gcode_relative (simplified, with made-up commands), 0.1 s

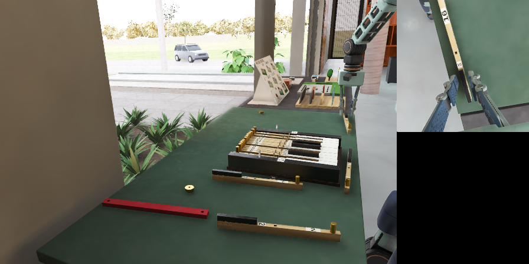R 211 -563 33, 1 -1 -100, 100 8 0, 26. Base. Camera 243 867 405, 42 -85 -32, -90 -43 -5

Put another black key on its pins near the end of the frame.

G91 G1 X0.0 Y0.0 Z0.0 A0.0 B0.0 C0.0 S0.0
